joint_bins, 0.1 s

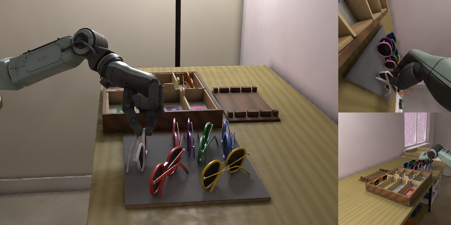R joints 25 1 112 -29 -57 -21, 527 -337 71, -5 -71 -70, 96 -23 16, 0, tips 19 45 149, 22 65 151, 8 52 89, -13 49 80. Torso joints 601. Base. Camera 426 -1301 467, 15 93 -35, 99 -16 0

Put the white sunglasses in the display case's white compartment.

128 128 128 128 128 128 0 128 127 128 128 128 128 128 128 128 128 128 128 128 128 128 128
